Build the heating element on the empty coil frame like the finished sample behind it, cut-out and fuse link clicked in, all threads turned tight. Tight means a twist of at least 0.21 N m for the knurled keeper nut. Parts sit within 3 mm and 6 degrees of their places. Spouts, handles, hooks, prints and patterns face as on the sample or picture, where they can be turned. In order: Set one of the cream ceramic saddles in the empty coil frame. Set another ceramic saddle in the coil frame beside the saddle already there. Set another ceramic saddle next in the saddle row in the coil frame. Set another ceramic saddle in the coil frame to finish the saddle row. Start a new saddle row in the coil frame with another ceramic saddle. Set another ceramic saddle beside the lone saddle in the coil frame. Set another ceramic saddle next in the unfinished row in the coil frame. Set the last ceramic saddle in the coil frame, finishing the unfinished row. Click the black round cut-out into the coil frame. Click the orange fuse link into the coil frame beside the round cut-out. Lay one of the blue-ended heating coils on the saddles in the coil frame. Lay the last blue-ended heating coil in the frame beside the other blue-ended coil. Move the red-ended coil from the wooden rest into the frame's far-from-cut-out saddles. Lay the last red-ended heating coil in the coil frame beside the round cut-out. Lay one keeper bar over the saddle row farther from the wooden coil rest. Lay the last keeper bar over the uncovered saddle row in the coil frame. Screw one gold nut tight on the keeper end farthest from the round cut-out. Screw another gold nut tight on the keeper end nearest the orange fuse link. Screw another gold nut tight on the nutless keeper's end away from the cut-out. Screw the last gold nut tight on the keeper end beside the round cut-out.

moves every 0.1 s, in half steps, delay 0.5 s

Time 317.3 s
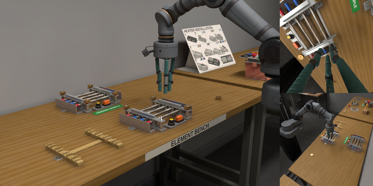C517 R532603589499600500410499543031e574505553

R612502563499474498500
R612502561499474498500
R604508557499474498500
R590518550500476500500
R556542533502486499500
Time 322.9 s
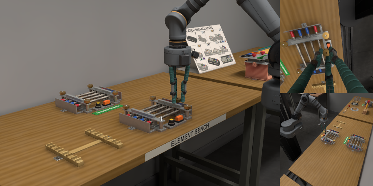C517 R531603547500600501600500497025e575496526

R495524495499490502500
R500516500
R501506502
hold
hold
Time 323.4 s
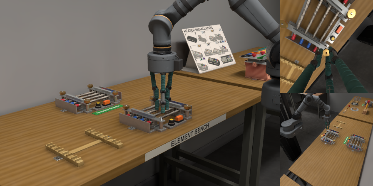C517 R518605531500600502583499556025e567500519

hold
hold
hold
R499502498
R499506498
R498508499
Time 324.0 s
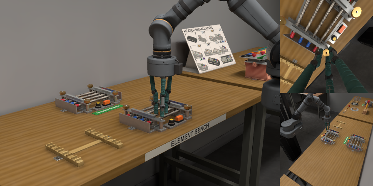C517 R518608531499600501582500557025e567501520

R500508500
R500508500
R500508500
R500508500
R500508500
R500508500
R500508500
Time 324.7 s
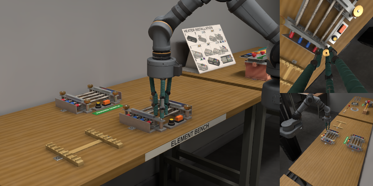C517 R518609531499600501582500557025e566502520

hold
hold
hold
hold
R501500502500524500504
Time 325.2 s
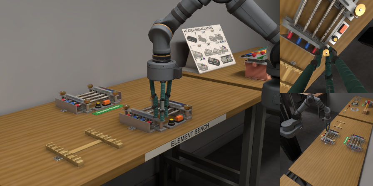C517 R518612531499600501582500557025e565503520

R500500500500550500500e502508493
R500500500500578500500
R500500500500600500500
R500500500500608500500
R502500499500610500500
R502500499500610500500e507512494
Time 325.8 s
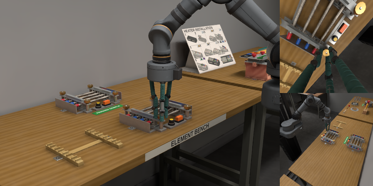C517 R518612531499600501589500546026e565503519

R502500499500610500500
R502500499501610502500
R502500499501610502500
R502500499501610502500
R499500498498612501500e507510496
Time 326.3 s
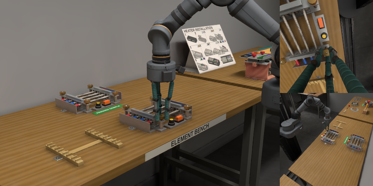C517 R518612531500600501589500455026e566506518

R499500498498612501500
R499500498501610502500
R499500498501610502500
R499500498501610502500
R499500498501610502500
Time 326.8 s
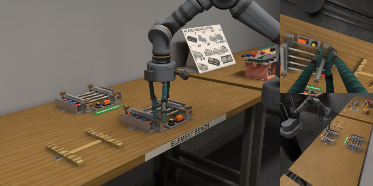C517 R518612531500600501506501400026e567508517

R499500498501610502500
R499500498501612502500
R499500498501612502500
R498500499501610502500e499500498
R498500501501610502500
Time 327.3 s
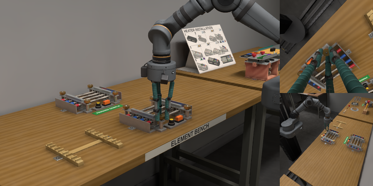C517 R518612531500600501417500444026e568510516

R498500501501610502500e498498501
R498500501501610502500
R498500501501612502500
R498500501501610502500
R498500501501606502500
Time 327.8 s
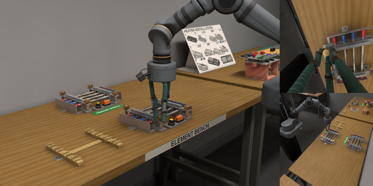C517 R518612531499600501410499544026e568510516

R500500500500596500500
R500500500500558500500
R500500500501520502500
hold
hold
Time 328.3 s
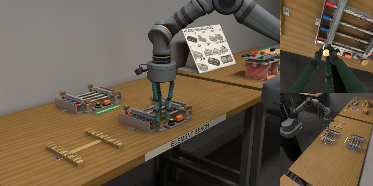C517 R518612531500600501492499600026e569511515

R500500500500470500510
R500500500500438500505
R500500500500414500500
R500500500500402500500
R500500500500398500500
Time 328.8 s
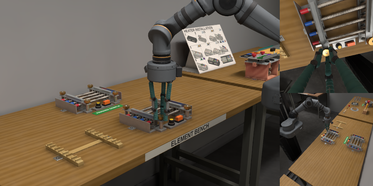C517 R518612531499600501528499596026e569512515

R500500500500396500500
R500500500500396500500e499496502
R500500500500396500500
R500500500500396500500
R500500500500396500500
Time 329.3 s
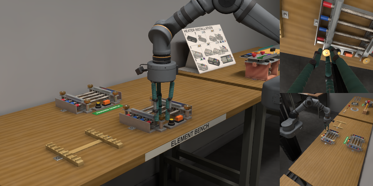C517 R518612531499600501460499592031e568509516

R500500500499396498500
R500500500501396498500
R501500502500396500500
R500500500500396500500e499496502
R500500500500396500500
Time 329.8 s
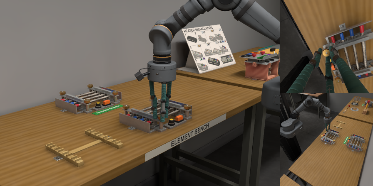C517 R518612531499600501402499518031e567507517

R500500500499396498500
R501500502499396498500
R500502500500396500500
R500500500500396500500
R500498500499396498500e497498503
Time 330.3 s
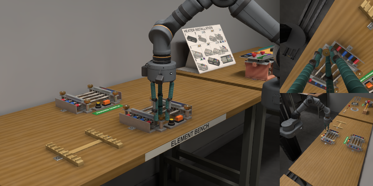C517 R518612531499600501431500428031e566505518

R500500500499396498500
R500502500500398500500
R500500500500398500500
R500500500499396498500
R500500500499396498500
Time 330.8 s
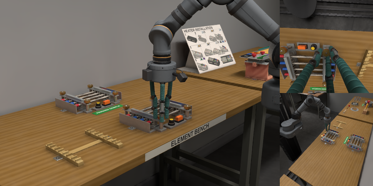C517 R518612531499600501522501402031e565503520

R500500500500396500500
R500500500500396500500
R500500500500398500500e499498502
R501500502499410498500
R502500499500426500500
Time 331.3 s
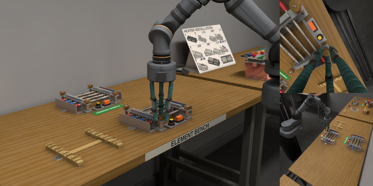C517 R518612531500600501593500463031e563502522

R500500500500456500500
hold
hold
hold
R500500500500524500491
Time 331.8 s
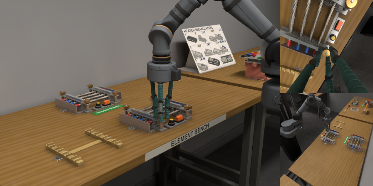C517 R518612531500600501586500551031e563500523

R500500500500550500500
R500500500500578500500
R502500499500600500500
R502500499500608500500
R502500499500610500494
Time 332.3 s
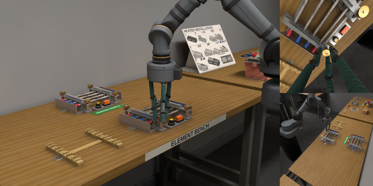C517 R518612531500600501580500560031e563500523

R502500499500612500500e508510490
R500500500500612500500
R499500498501610502500
R499500498501610502500
R499500498500610500500
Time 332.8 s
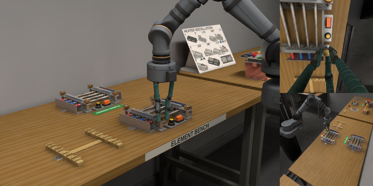C517 R518612531500600501598500481026e563501522

R499500498500610500500
R499500498501610502500e508510490
R499500498501612502500
R499500498501612502500
R498500501501610502500
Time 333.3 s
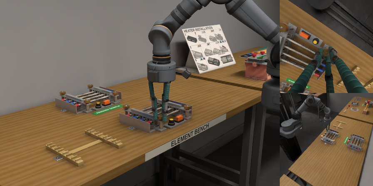C517 R518613531500600501532501405026e565504520

R498500501501610502500
R498500501501610502500
R498500501501610502500e510514491
R498500501501610502500
R498500501501612502500
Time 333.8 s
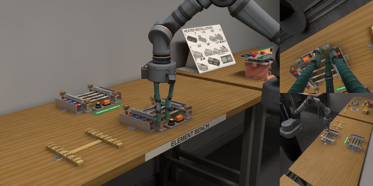C517 R518613531500600501434500425026e566506518

R498500501501612502500
R500500500502610501500
R500500500500610500500
R500500500500612500500
R500500500500610500500
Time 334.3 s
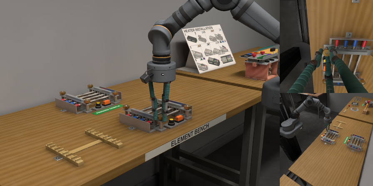C517 R518613531499600500402499519026e567509517

R500500500500606500500e505512497
R500500500500596500500
R500500500500558500500
R500500500500520500500
hold
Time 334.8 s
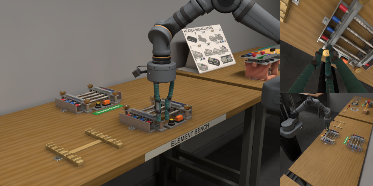C517 R518613531499600501467499594026e568510516

hold
R500500500500468500510
R500500500500432500505
R500500500500408500500
R500500500500396500500
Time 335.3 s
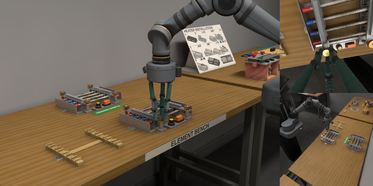C517 R518613531500600501523499597026e569512516

R500500500500392500500
R502500499500390500500e500498500
R500500500500388500500
R500500500500388500500
R501500502500390500500
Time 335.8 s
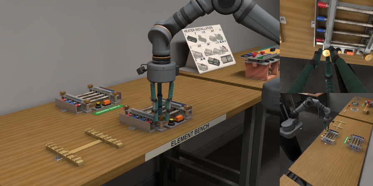C517 R518613531499600501470499595031e568510516

R500500500499390498500
R500500500499390498500
R500500500500390500500
R500500500500390500500
R500500500500390500500
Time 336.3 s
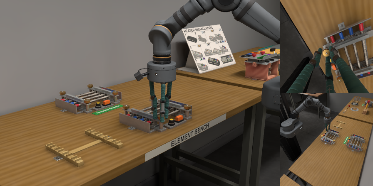C517 R518613531499600501402499522031e567508517

R500500500499388498500e497498503
R500500500499388498500
R502500499499390498500
R501500502500390500500
R500500500500390500500
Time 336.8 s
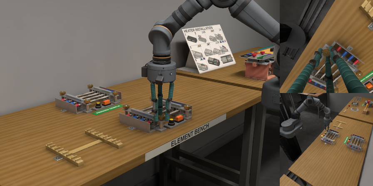C517 R518613531499600501432500427031e566505518

R500500500499390498500
R500500500499390498500
R498500501500390500500e497496505
R500500500500390500500
R502500499499388498500
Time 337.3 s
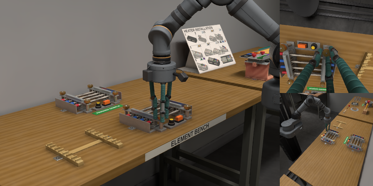C517 R518613531499600501529501404031e565503520

R501500502499388498500
R499500502500392500500
R500500500500404500500
R501500498500422500500e498500501
R500500500499454498500
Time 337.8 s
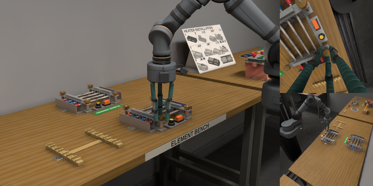C517 R518613531499600501597501477031e563502522

hold
hold
hold
R500500500501524502491
R500500500501550502500
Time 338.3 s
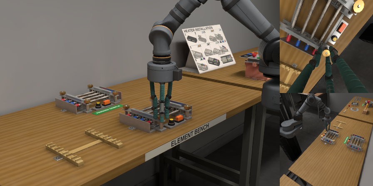C517 R518613531499600501580500560031e563501523

R500500500500578500500
R500500500500600500500
R500500500500608500500
R500500500500610500494
R500500500500612500500e507512488
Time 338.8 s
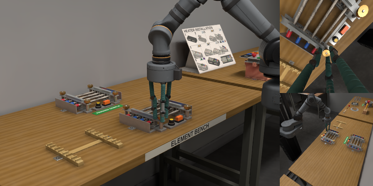C517 R518613531499600501586500552028e563501523

R500500500501610502500
R500500500501610502500
R500500500500610500500
R500500500500610500500
R500500500500612500500
